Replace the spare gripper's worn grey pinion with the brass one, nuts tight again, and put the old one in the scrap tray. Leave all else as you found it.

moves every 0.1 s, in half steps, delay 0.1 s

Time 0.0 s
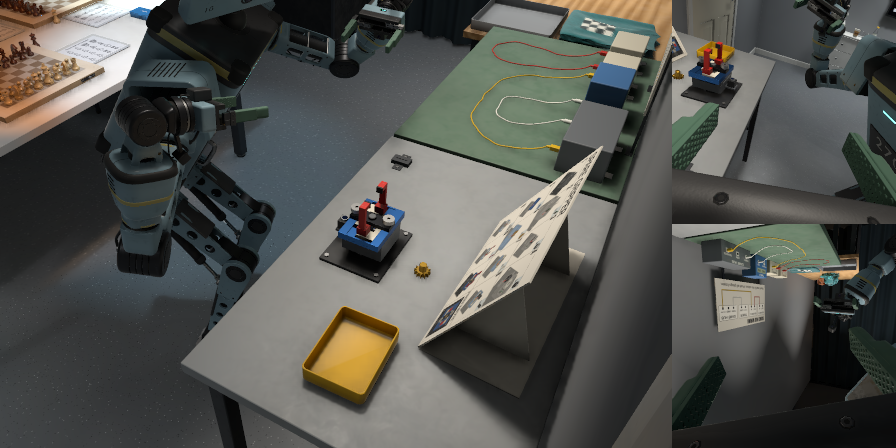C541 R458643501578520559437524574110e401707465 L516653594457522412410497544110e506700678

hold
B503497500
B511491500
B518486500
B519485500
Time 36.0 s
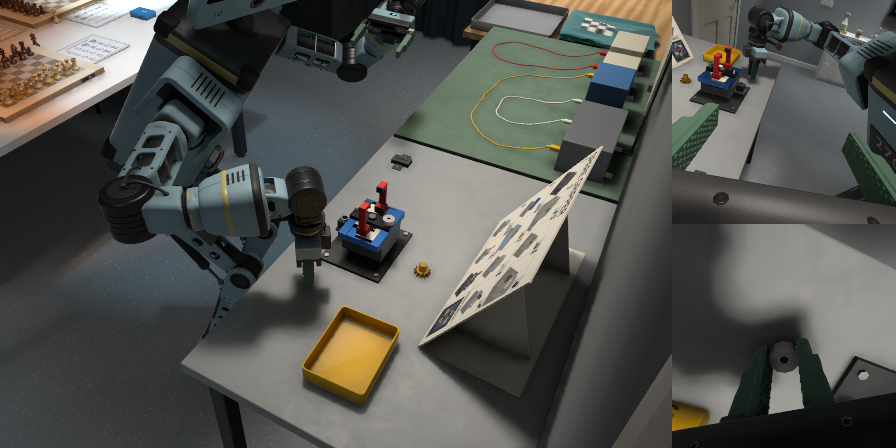C541 R485715454500600500489500599023e409663447 L522653587457522412410497544110e512700671

R500510500
hold
hold
R500500500
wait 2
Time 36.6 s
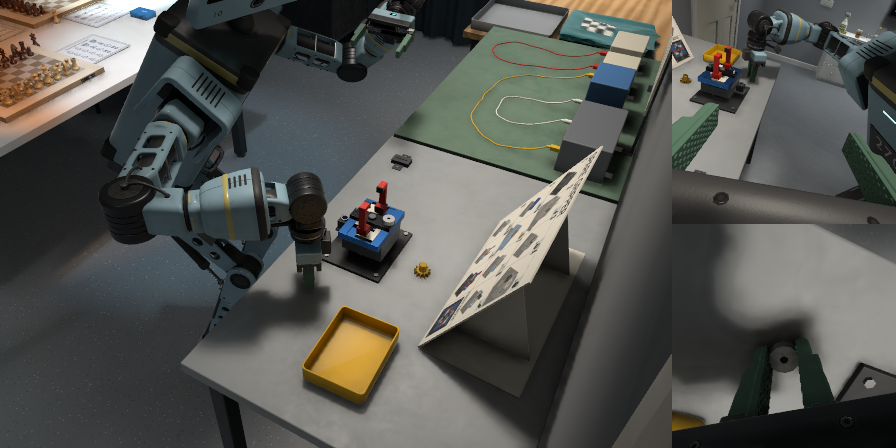C541 R485717454500600500490500599023e409663447 L522653587457522412410497544110e512700671

hold
R500500500500500500514
R500500500500500500511
hold
hold
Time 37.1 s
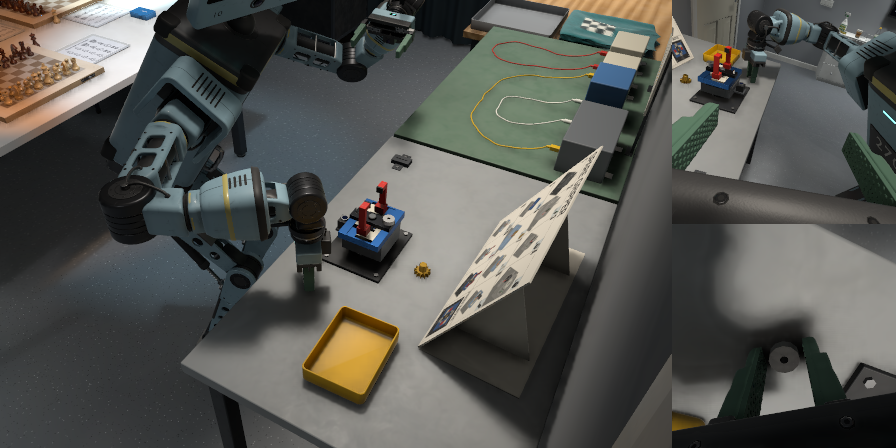C541 R485717454500600500489500599034e409663447 L522653587457522412410497544110e512700671

hold
R500490500
R500476500
R506456500498504498500
R512440497498510496500
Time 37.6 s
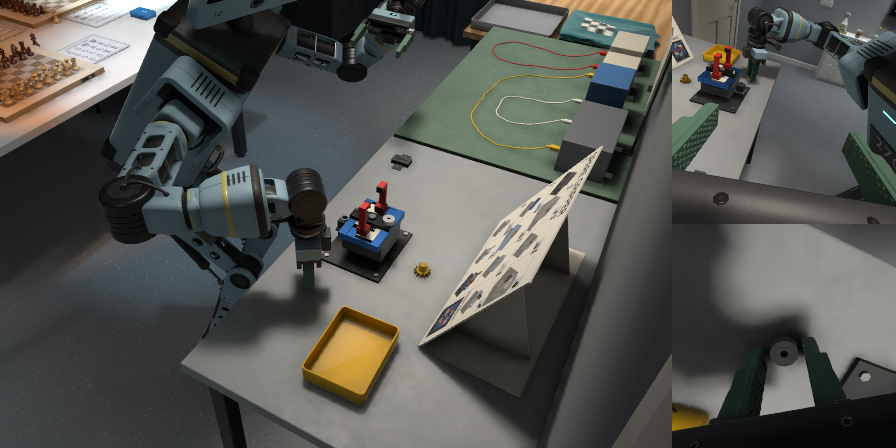C541 R485715454500600500489500599034e409663447 L522653587457522412410497544110e512700671

R537430491495532488500
R563430484489558479500
R585438486490576473500
R597446491494588472500
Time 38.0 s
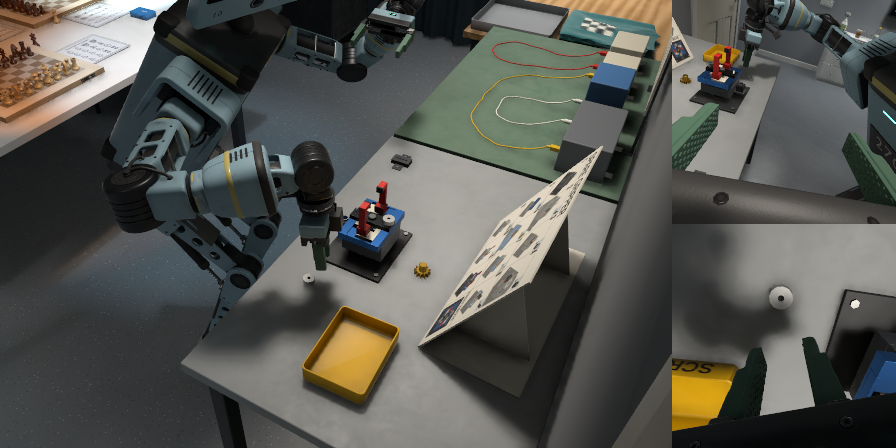C541 R495699451510599493521505598034e413657447 L522653587457522412410497544110e512700671

R600450503504594474500e571440515
R597450517511594481500
R588452538519594491500
R574450559524594500500
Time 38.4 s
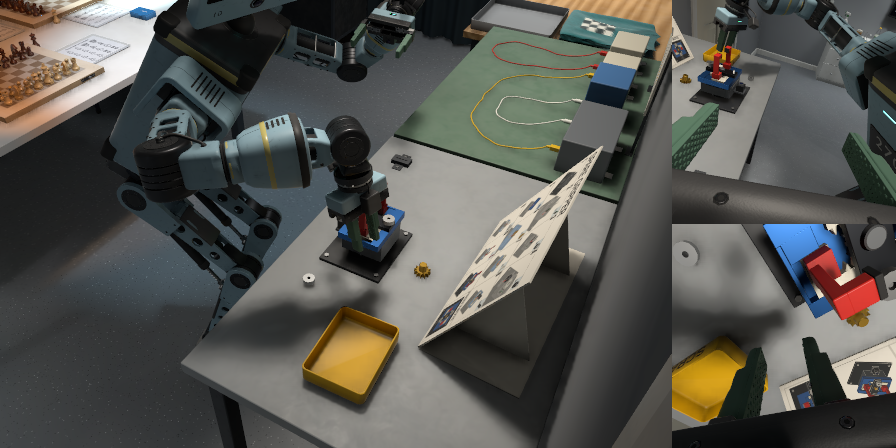C541 R516688453518597487579494561034e428643450 L522653587457522412410497544110e512700671

R553462574524588508500
R531478580523578514500e571466541
R513506569517558515500e546490525
R503532548511538511500e527502512
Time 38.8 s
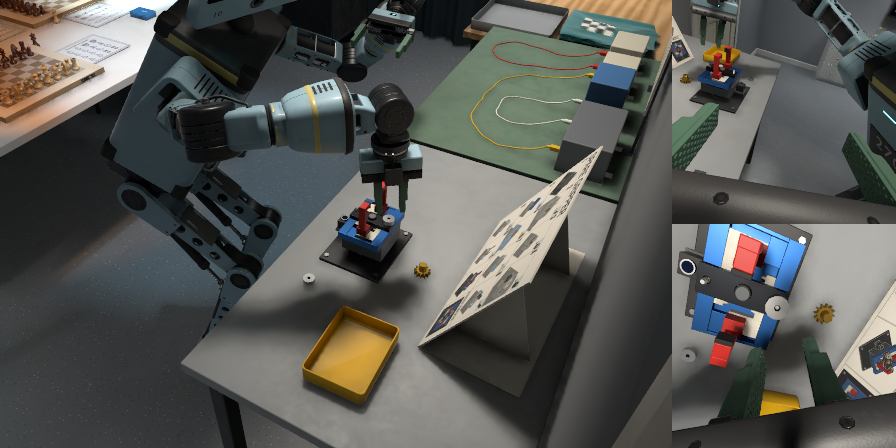C541 R526682469505600496600495503034e446632460 L522653588457522412410497544110e512700671

R498546528508522507500e514510501
R497550512504510502500
R500544504
R500536500
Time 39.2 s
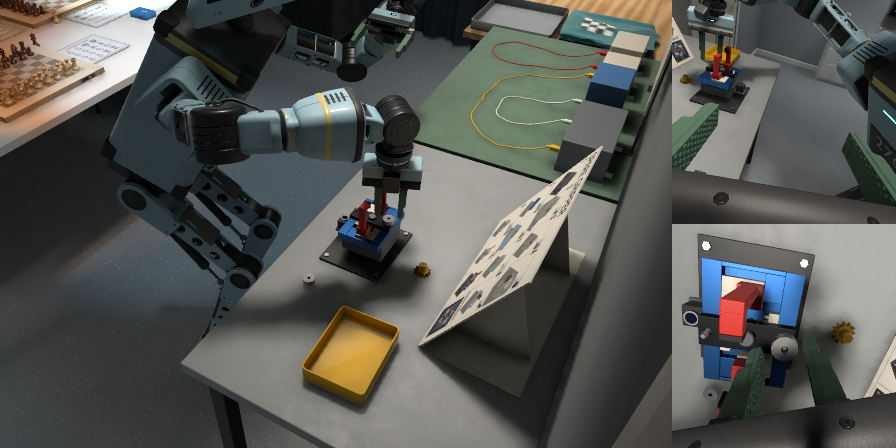C541 R526691474500600500599500488034e450633461 L522653587457522412410497544110e512700671

R500520498
hold
R500504500
hold
R500504500500500502484
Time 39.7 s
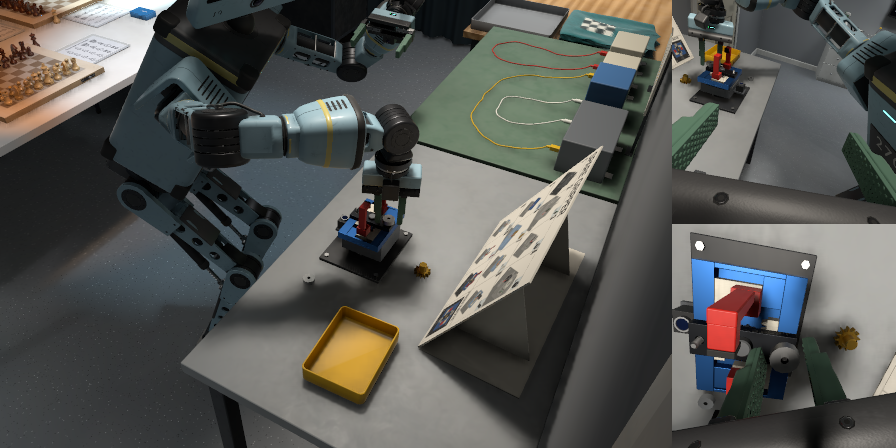C541 R526694474501600500599499488034e450635460 L522653587457522412410497544110e512700671

R498504498
R498504496
hold
R498500494500496498500
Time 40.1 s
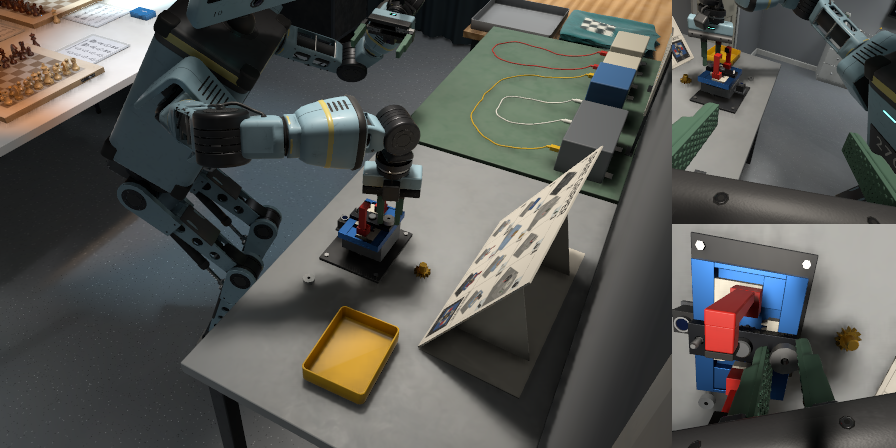C541 R526695474500600500599500488023e451635461 L522653588457522412410497544110e512700671

R498500494500464500492
R498500496498424500500
R500500496498400500500e498516494
R500502494498394500500
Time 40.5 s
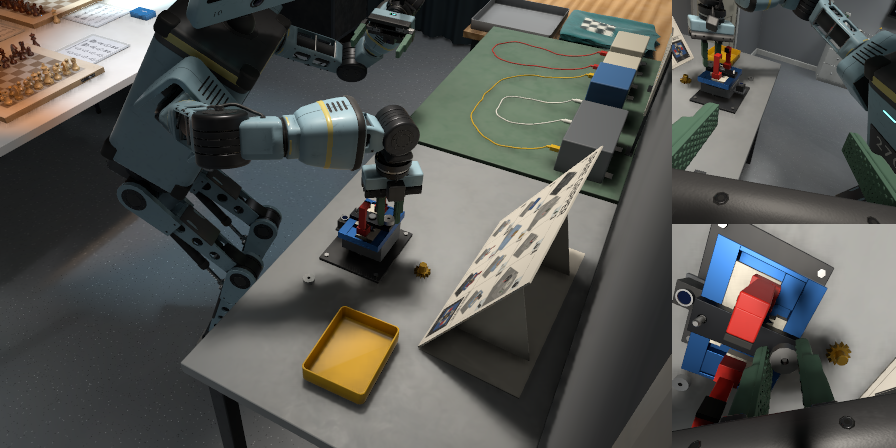C541 R526695474500600500597500525023e450635460 L522653588457522412410497544110e512700671

R500502494500394500500
R500502496500392500500
R502502496500392498500
R502502496500392498500e498514494
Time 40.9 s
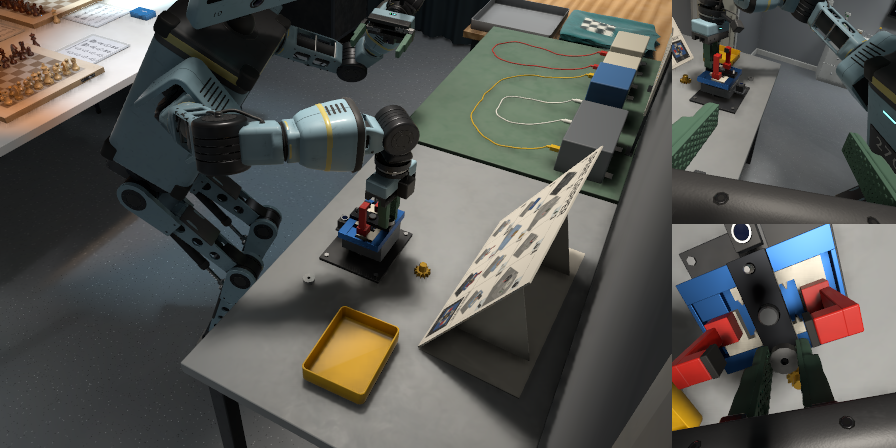C541 R525695474500600500551500586023e450638459 L522653588457522412410497544110e512700671

R502502496500392498500
R502502498500394498500
R504502498500394498500e500512496
R504502500500392500500
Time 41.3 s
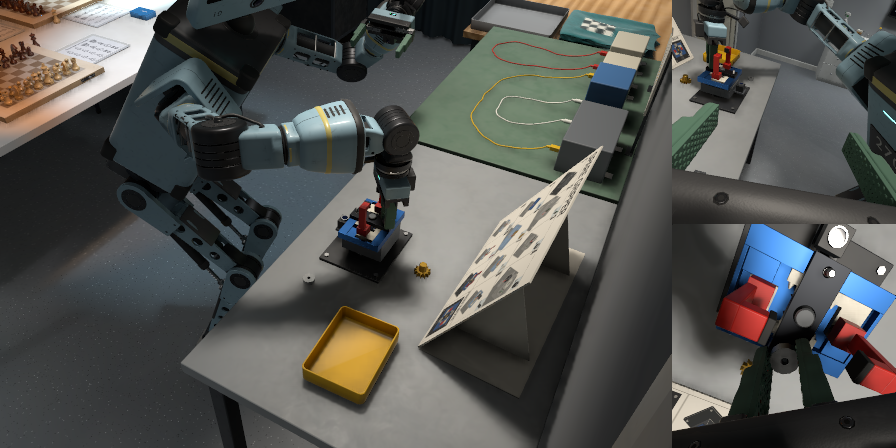C541 R525695474500600500475500597023e450639459 L522653587457522412410497544110e512700671

R502502500500392500500
R502502502502394500500e498512496
R502502502502392500500
R502502502502390500500
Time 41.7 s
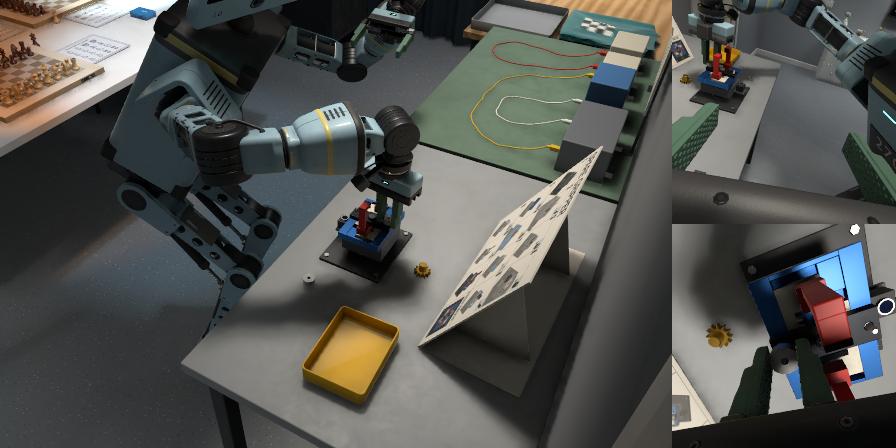C541 R526695473500600500414500550023e451641458 L522653587457522412410497544110e512700671

R500502504502392500500
R500502504502392500500e500508498
R500502504502392500500
R498502504502392500500e500512496
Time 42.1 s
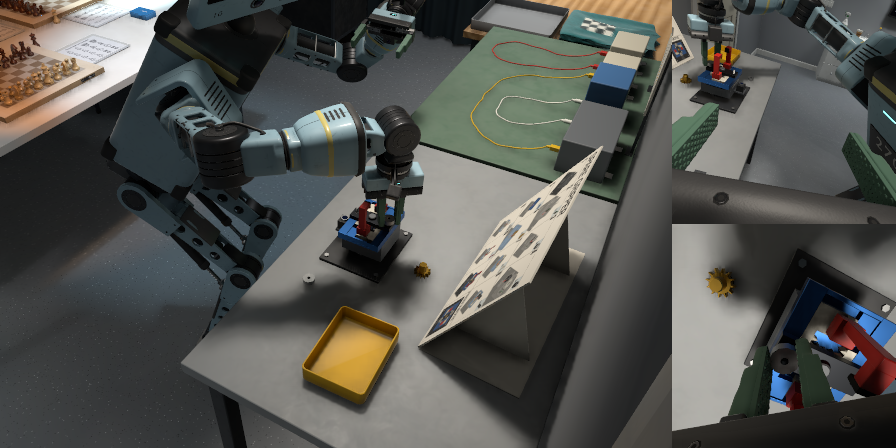C541 R526695473500600499404500473023e451642458 L522653587457522412410496544110e512700671

R498502504502394500500
R496502504502392500500
R496502504500392500500e502508498
R496502502500396502500
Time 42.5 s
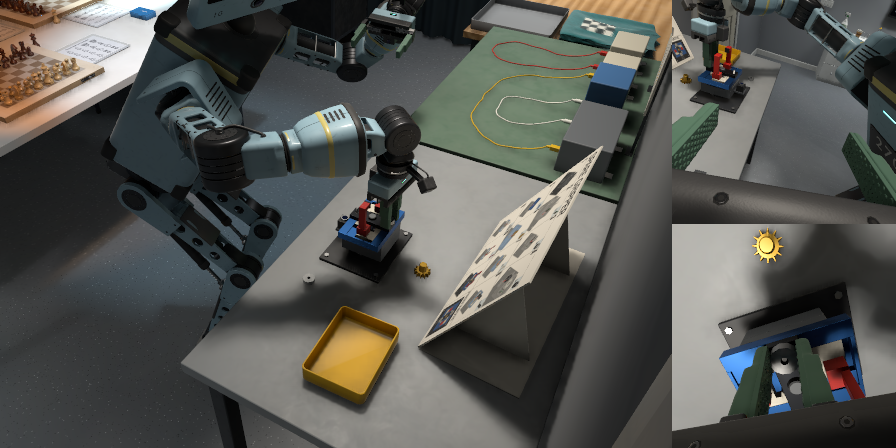C541 R527694473501600500451500413023e451644458 L523653587457522412410496544110e512700671

R494502502500428502500
R494502502500474502514
R494502500500530502507
R494502500502580502500e502500500
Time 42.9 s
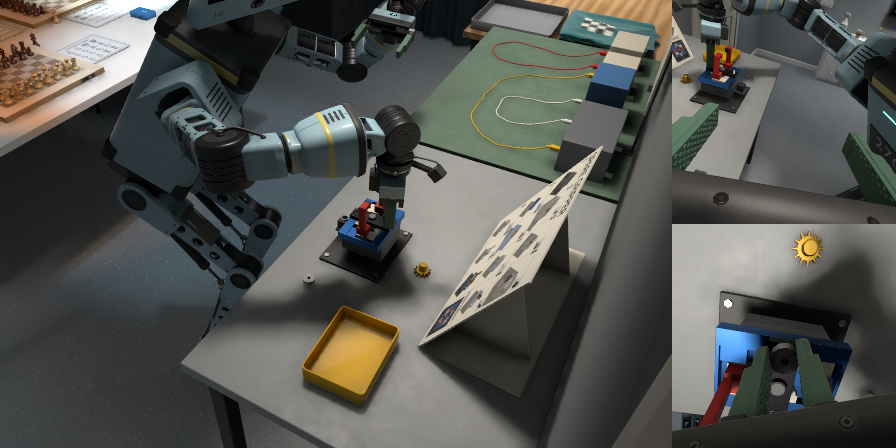C541 R526695474500600500487500401030e451645457 L522653587457522412410496544110e512700671

R500498500500606500500
R500500500500610500500
R500498502500612500500e498498500
R500500500500612500500
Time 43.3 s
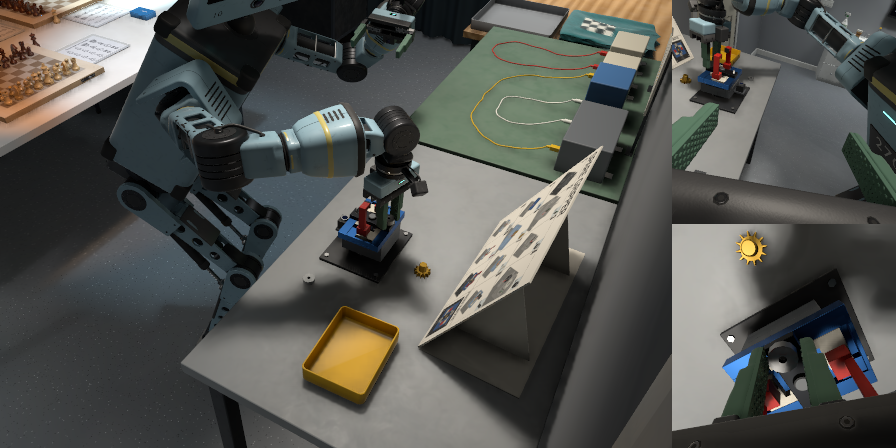C541 R526695474500600500421500438030e451643458 L522653587457522412410497544110e512700671

R500500498500612500500
R500500500500612500500
R500500500500612500500e502494502
R502500500500612500500
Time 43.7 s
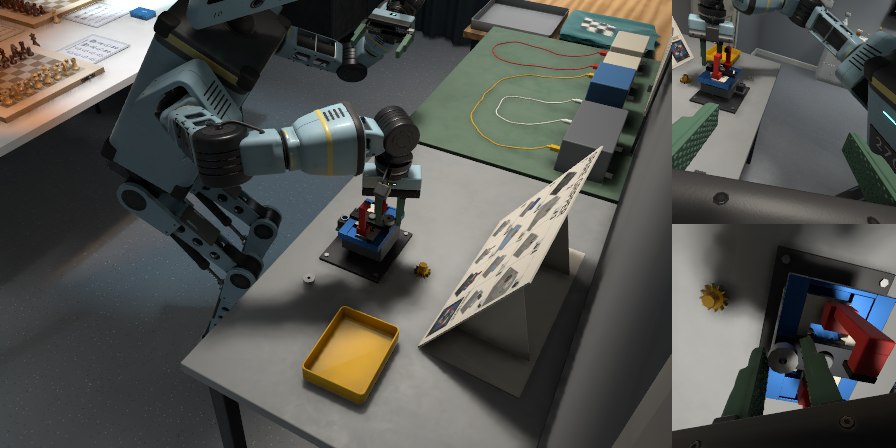C541 R526695474500600500401500517030e451642458 L522653587457522412410497544110e512700671

R500500500500612500500e502494502
R500498502500612500500
R500500500500612500500e498498500
R500500500500612500500
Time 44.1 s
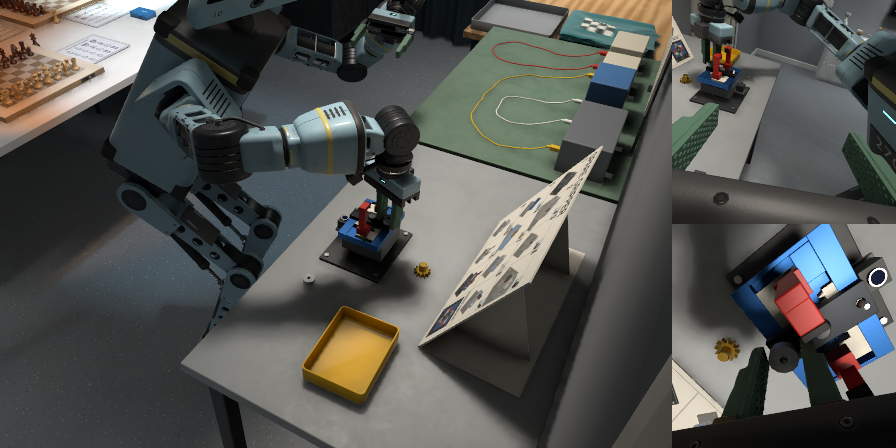C541 R526695474500600500447500585030e451641458 L522653587457522412410497544110e512700671

R500500500500612500500
R500500500500612500500
R500500500500612500500e500494502
R500500500500612500500
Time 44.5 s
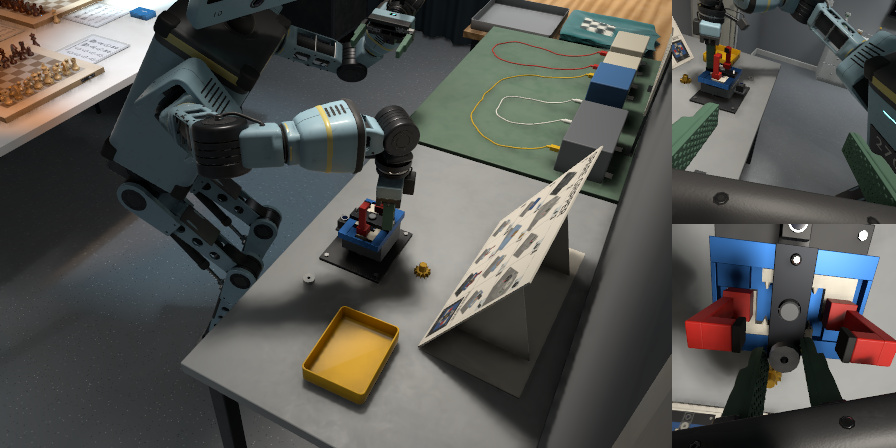C541 R526695474500600500527500596030e450639459 L522653588457522412410497544110e512700671

R500500500500612500500
R500498500500612500500e500490504
R500500500500612500500
R500500500500612500500
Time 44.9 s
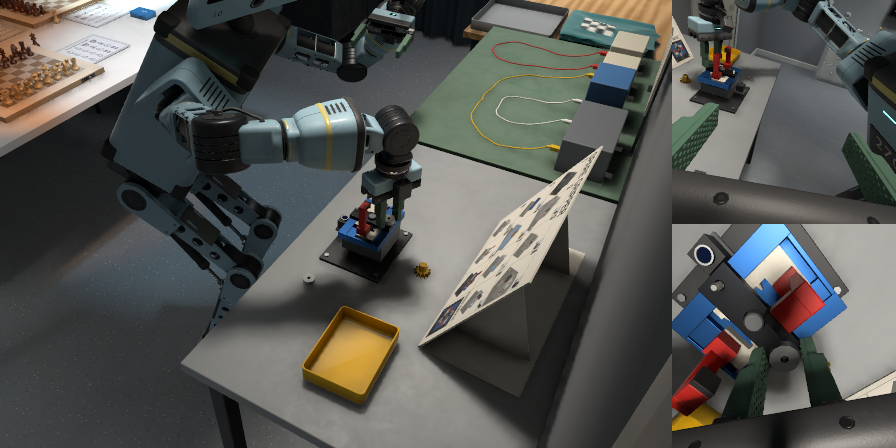C541 R526695474500600500590500544030e450637460 L522653588457522412410497544110e512700671

R500500500500610500500e502490504
R500498500500612500500
R500500498500614500500
R500500500500608500500e502488506
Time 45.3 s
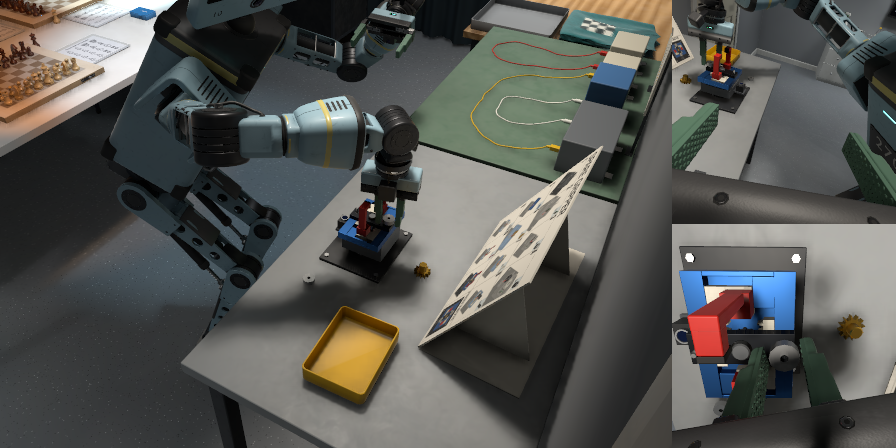C541 R526695474500600500593500463030e450634461 L522653587457522412410497544110e512700671

R500500500500572500500
R500500500500530500500
hold
R500500500500500500488
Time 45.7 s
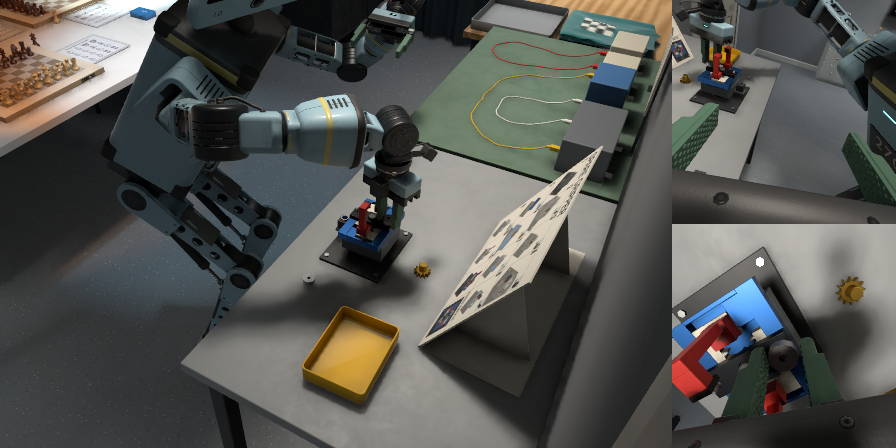C541 R526695474500600500568499427030e450632462 L522653587457522412410497544110e512700671

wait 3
R500500500500500500492
hold
hold
R500500500500454500500
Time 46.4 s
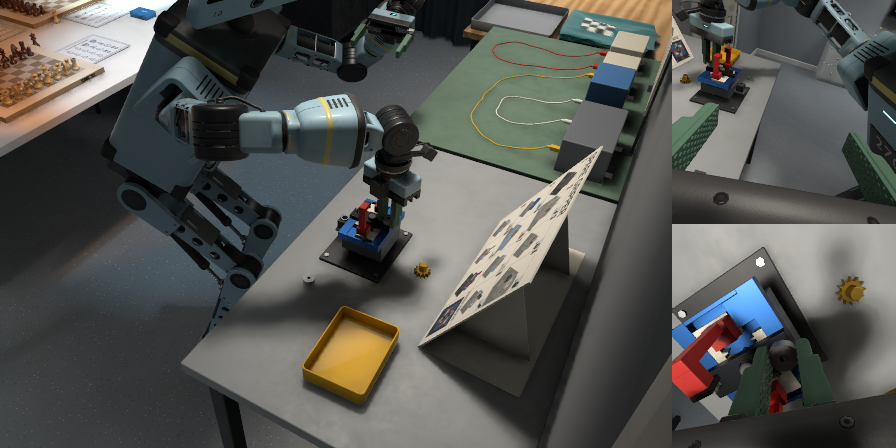C541 R526695474500600500568500427023e450632462 L522653587457522412410497544110e512700671

R500500500500406500500e502514494
R500500500500388500500
R500500500500390500500
R500500500500390500500e500514494
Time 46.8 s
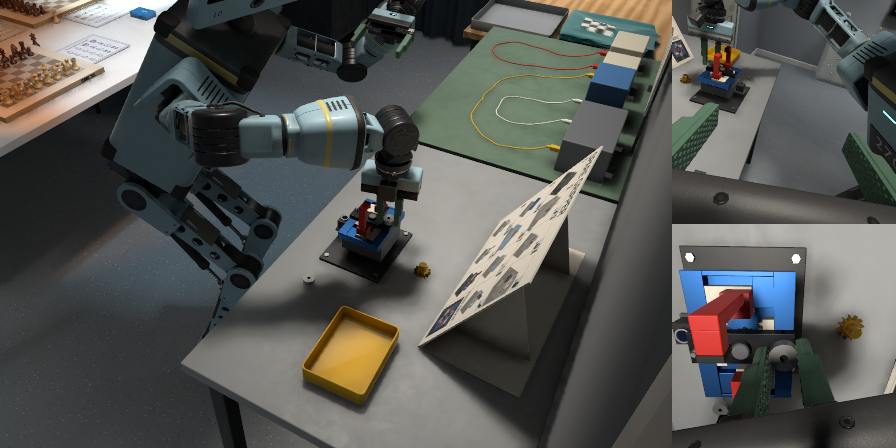C541 R526695474500600500599500483023e450634461 L522653587457522412410497544110e512700671

R500500500500388500500
R500500500500388500500
R498500500500386500500e498514494
R498502500500388500500
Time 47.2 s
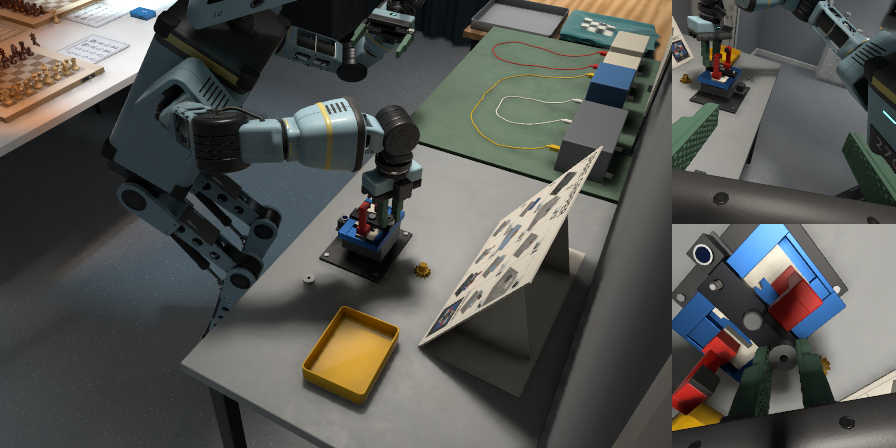C541 R526695474500600500579500562023e450636460 L522653588457522412410497544110e512700671

R498502500500388500500
R498502500500388500500e500512496
R498502500500388500500
R498502500500388500500
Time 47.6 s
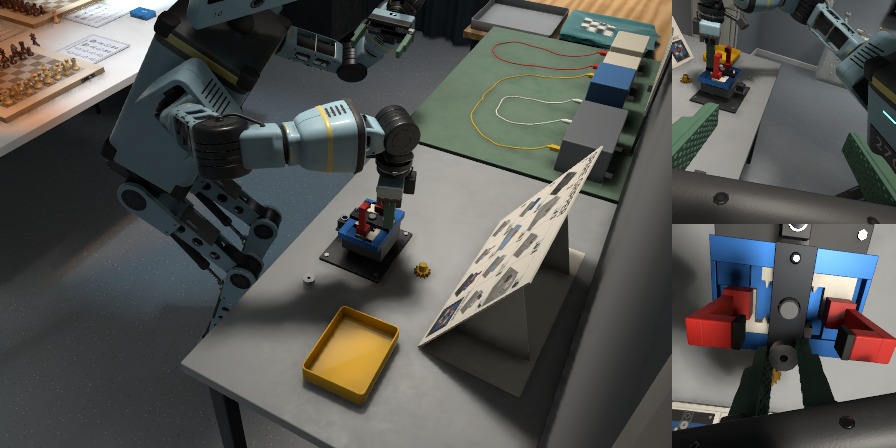C541 R526694474500600500506500600023e451639459 L522653588457522412410496544110e512700671

R498502500500388500500e500510496
R498502500500388500500
R498502500500388500500
R498502498500388500500e500512496
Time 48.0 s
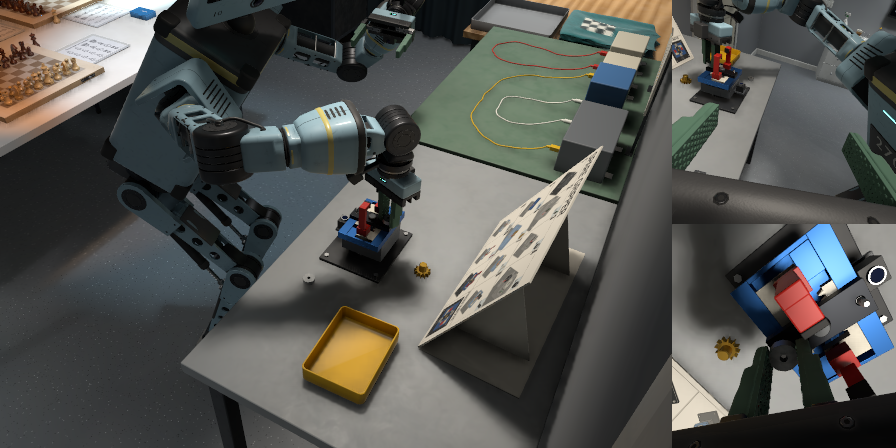C541 R526694474500600500430500572023e451641458 L522653587457522412410497544110e512700671

R498502498500388500500
R498502498500388500500
R498502498500388500500e500508498
R498502498500388500500
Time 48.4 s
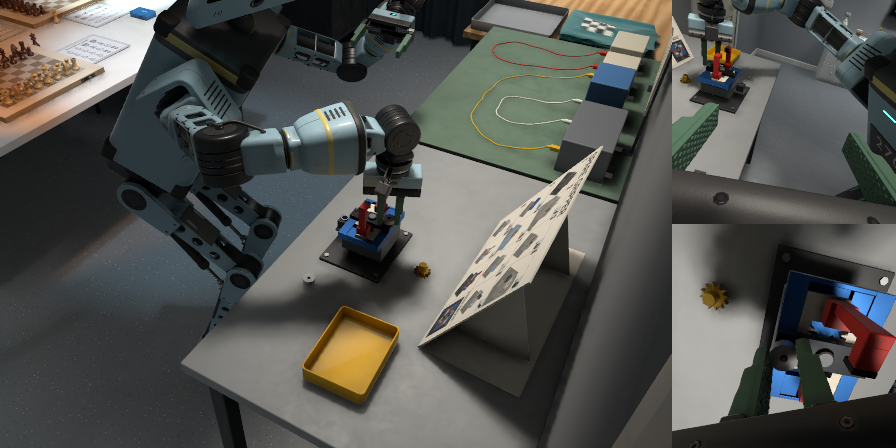C541 R526694474500600500400500496023e451642458 L522653588457522412410497544110e512700671

R498502498500388500500
R498502498500388500500e500512496
R500502498500388500500
R500502498500388500500
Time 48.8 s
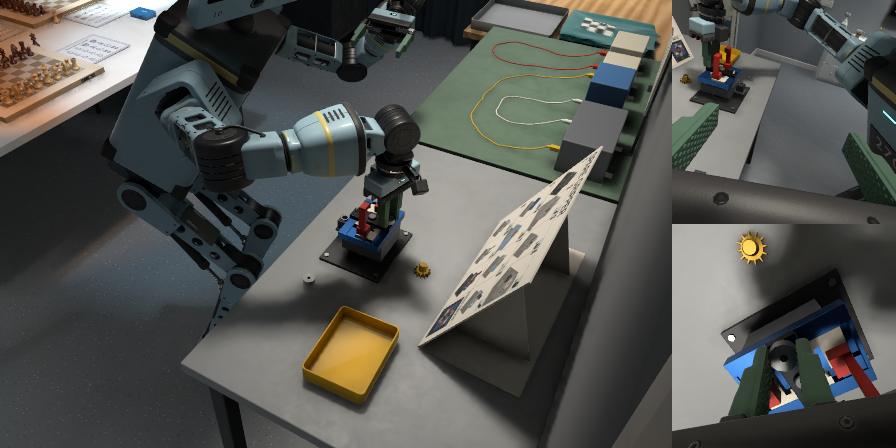C541 R526694474500600500436500423023e451644458 L522653588457522412410497544110e512700671

R500502498500396500500
R500502498500436500500
R500502500500484500515
R500502500500542500507e500508498
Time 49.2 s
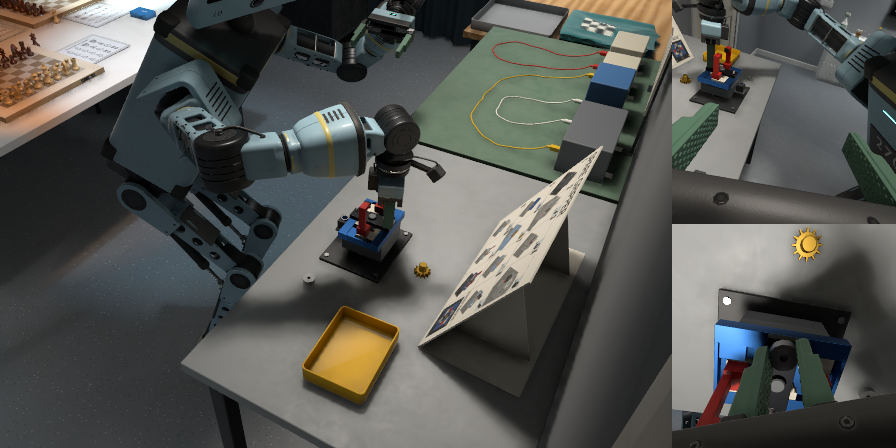C541 R526694474500600499490499401023e451644457 L522653588457522412410497544110e512700671

R500502500500588500500
R500500500500608500500
R500498500500610500500
R500498500500612500500e496498500
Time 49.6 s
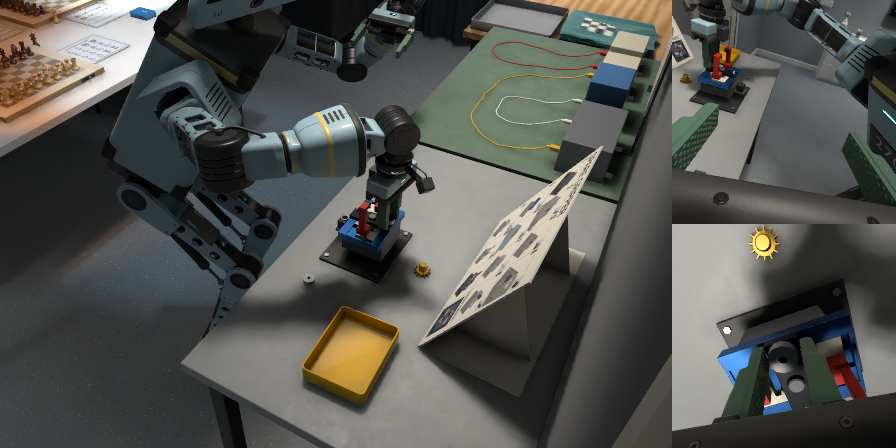C541 R526695474500600500433499426030e451644457 L522653587457522412410497544110e512700671

R500500500500612500500
R500502500500612500500
R502498500500612500500
R500498500500612500500e498492502
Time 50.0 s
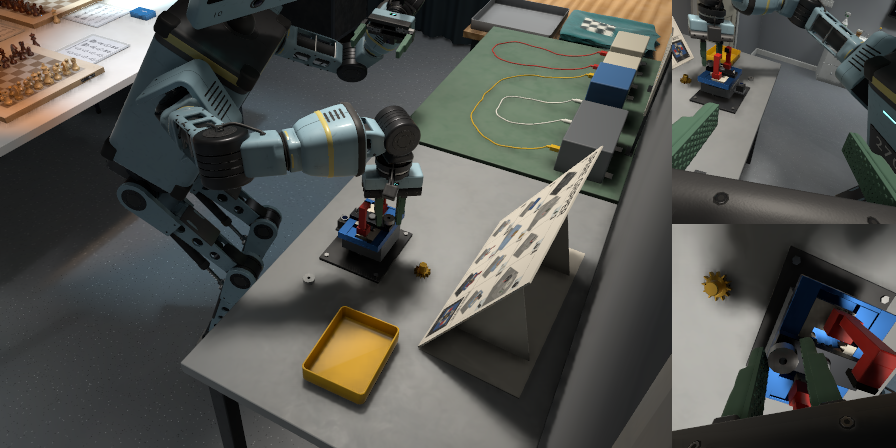C541 R526695474500600500400500501030e451643458 L522653587457522412410497544110e512700671

R500500500500612500500
R500500500500612500500e498498500
R500498500500612500500
R500502500500612500500
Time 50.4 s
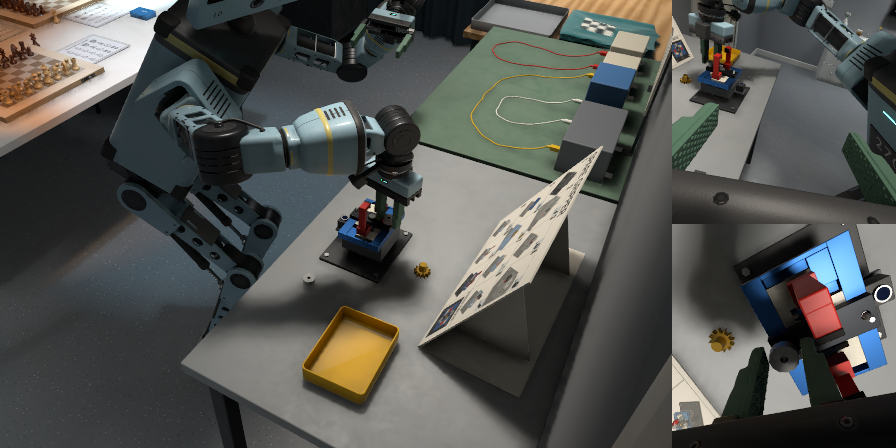C541 R526694474500600500433499575030e451641458 L522653587457522412410497544110e512700671

R500500502498610500500e500492502
R500500500500612500500
R500500500500612500500
R500500500500612500500e500490504
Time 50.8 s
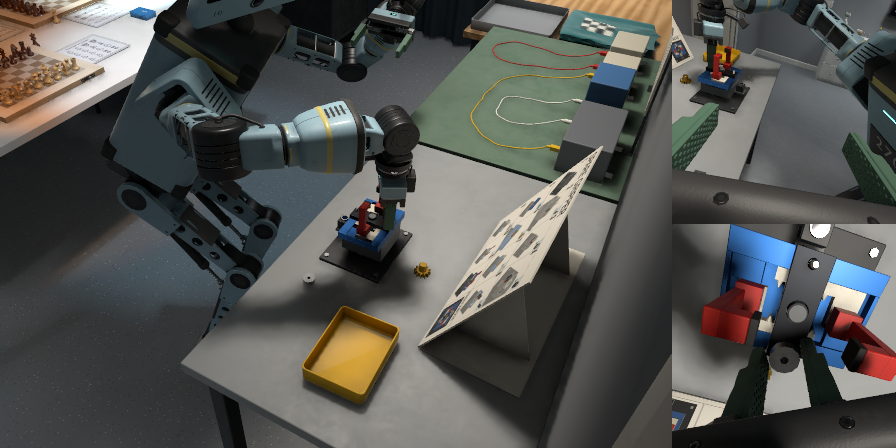C541 R526695474500600500511500599030e450639459 L522653587457522412410497544110e512700671

R500500500500612500500
R500500500500612500500e500494502
R500498500500612500500
R500500500500612500500
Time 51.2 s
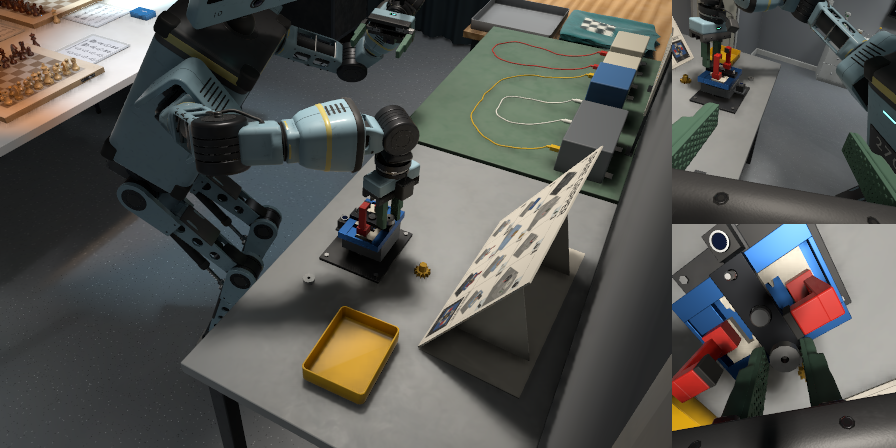C541 R526695474500600500581500559030e450637459 L522653587457522412410497544110e512700671

R500500500500614500500e500490504
R500500500500612500500
R500500500500612500500
R500498500500612500500e502488506
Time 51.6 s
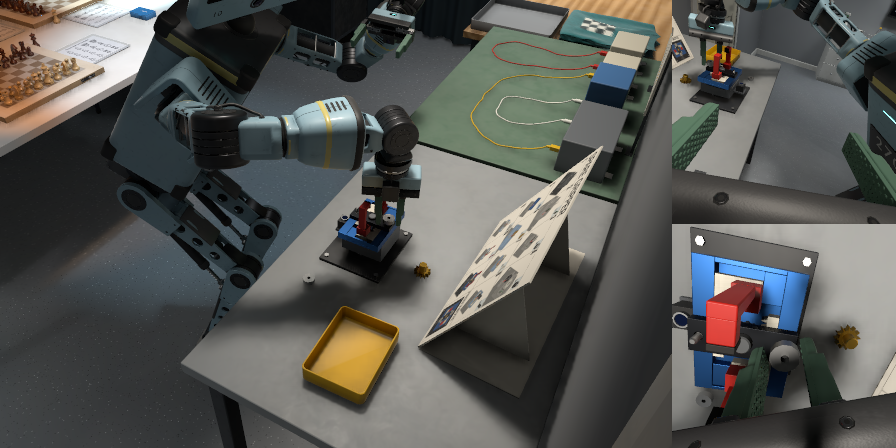C541 R526695474501600500598499479030e450635460 L522653587457522412410496544110e512700671

R500500500500604500500
R502500500502566500500
hold
R500500500500504500500
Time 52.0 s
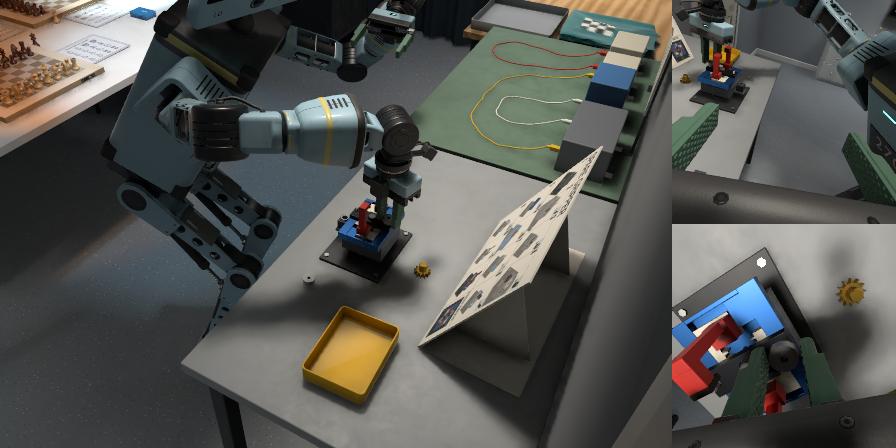C541 R526694474500600500568500427030e450632462 L522653587457522412410497544110e512700671

R498500500500500500488
hold
hold
hold
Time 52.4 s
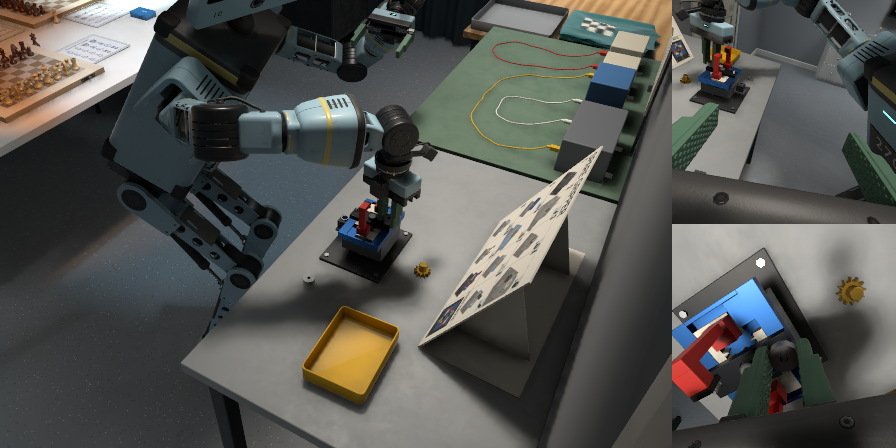C541 R526695474500600500568500427023e450632461 L522653587457522412410497544110e512700671

R500500500500500500492
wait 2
R500500500500454500500
R500500500500406500500e500514494
R500500500500388500500
R500500500498388500500
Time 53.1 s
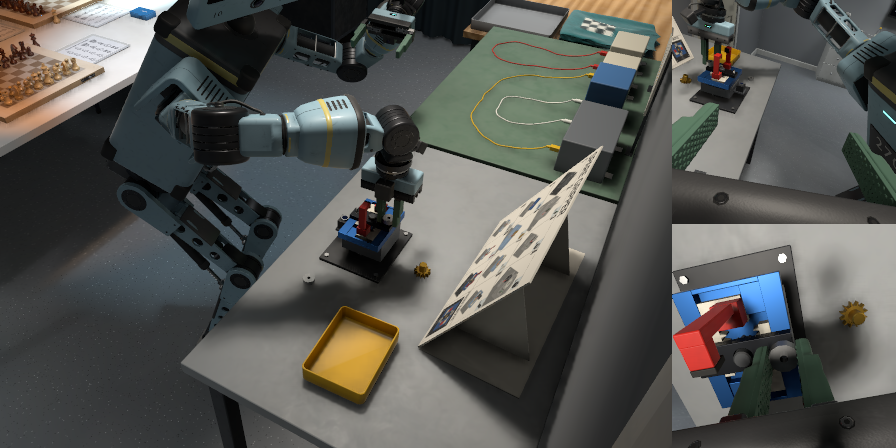C541 R526695474500600500593500463023e450634461 L522653587457522412410497544110e512700671

R500500500498388500500e500514494
R500500500500388500500
R500500500500390500500
R498500500500390500500e500514494
